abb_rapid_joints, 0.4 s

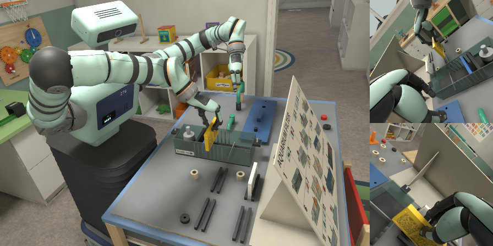R joints 148 47 -108 108 104 -64 104, 548 14 938, -1 7 -100, 99 17 0, 5, tips 13 31 105, 19 48 105, 5 48 105. L joints 84 91 -39 110 140 -84 8, 520 247 961, 0 0 -100, -50 86 0, 16, tips 13 -19 104, 13 -60 105, 6 -37 62. Torso joints 97. Base. Camera 886 -554 1364, -52 68 -52, 83 55 -11
T_ROB_R: MoveAbsJ [148.3,47.4,-108.2,108.3,103.8,-64.0,104.4], vmax, fine, tool0;
T_ROB_R: g_MoveTo 5.1;
T_ROB_R: Set_thumb [12.7,30.6,104.5];
T_ROB_R: Set_index [19.4,48.5,105.1];
T_ROB_R: Set_middle [5.0,48.2,105.3];
T_ROB_L: MoveAbsJ [83.5,91.2,-38.8,109.6,140.0,-84.1,7.9], vmax, fine, tool0;
T_ROB_L: g_MoveTo 16.5;
T_ROB_L: Set_thumb [12.6,-19.1,104.2];
T_ROB_L: Set_index [13.0,-59.8,105.3];
T_ROB_L: Set_middle [5.7,-36.6,62.4];
Set_torso [97.1];
Set_base [0.0,0.0,0.0];

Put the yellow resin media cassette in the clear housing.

T_ROB_R: MoveAbsJ [148.7,34.2,-106.4,104.5,101.9,-63.7,116.4], vmax, fine, tool0;
T_ROB_R: g_MoveTo 0.0;
T_ROB_R: Set_thumb [14.7,44.3,99.8];
T_ROB_R: Set_index [18.3,42.3,103.3];
T_ROB_R: Set_middle [4.7,41.2,102.3];
T_ROB_L: MoveAbsJ [83.6,91.1,-38.8,109.6,139.8,-84.1,8.1], vmax, fine, tool0;
T_ROB_L: g_MoveTo 16.6;
T_ROB_L: Set_thumb [12.7,-18.5,104.4];
T_ROB_L: Set_index [12.3,-60.5,105.8];
T_ROB_L: Set_middle [5.7,-36.7,62.6];
Set_base [0.2,0.2,0.0];
